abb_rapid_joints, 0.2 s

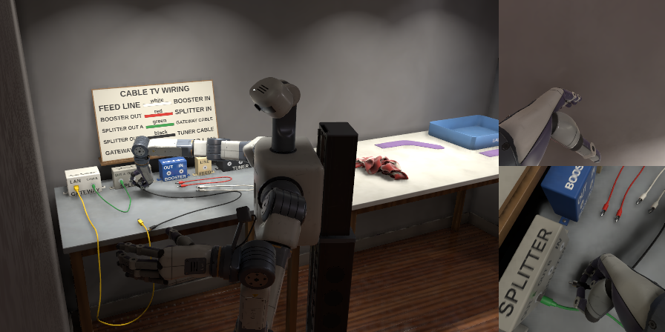R joints 65 56 -58 58 -122 86 -12, 633 -595 32, 67 -10 -74, -73 -29 -62, 2, tips 18 34 106, 19 57 108, 7 45 63, -10 43 57, -22 42 51. L joints 19 36 71 124 78 -90 69, 370 502 385, 75 -66 1, -66 -75 -9, 96, tips 15 12 123, 21 -106 124, 4 -106 125, -13 -107 122, -28 -104 102. Torso joints 588. Base. Camera 201 1313 849, -4 -93 -36, -100 4 0
T_ROB_R: MoveAbsJ [64.9,56.3,-57.7,58.1,-121.9,85.9,-11.8], vmax, fine, tool0;
T_ROB_R: g_MoveTo 1.7;
T_ROB_R: Set_thumb [17.5,34.0,106.3];
T_ROB_R: Set_index [18.7,56.8,107.9];
T_ROB_R: Set_middle [6.6,44.6,63.5];
T_ROB_R: Set_ring [-9.9,43.3,56.8];
T_ROB_R: Set_little [-22.1,42.1,51.3];
T_ROB_L: MoveAbsJ [19.1,35.5,70.6,124.4,78.3,-90.1,68.6], vmax, fine, tool0;
T_ROB_L: g_MoveTo 96.0;
T_ROB_L: Set_thumb [15.0,12.0,123.1];
T_ROB_L: Set_index [21.1,-105.6,124.2];
T_ROB_L: Set_middle [4.0,-106.2,125.3];
T_ROB_L: Set_ring [-12.6,-106.9,121.5];
T_ROB_L: Set_little [-28.2,-104.4,102.2];
Set_torso [588.4];
Set_base [0.0,0.0,0.0];

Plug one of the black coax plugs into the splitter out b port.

T_ROB_R: MoveAbsJ [66.0,54.8,-58.0,54.3,-123.1,85.8,-10.9], vmax, fine, tool0;
T_ROB_R: g_MoveTo 0.0;
T_ROB_R: Set_thumb [18.0,38.2,104.6];
T_ROB_R: Set_index [19.6,52.3,105.9];
T_ROB_R: Set_middle [6.6,44.5,63.4];
T_ROB_R: Set_ring [-10.0,43.4,56.9];
T_ROB_R: Set_little [-21.7,42.1,51.2];
T_ROB_L: MoveAbsJ [19.1,35.5,70.5,124.4,78.2,-90.0,68.6], vmax, fine, tool0;
Set_base [0.0,0.1,0.0];
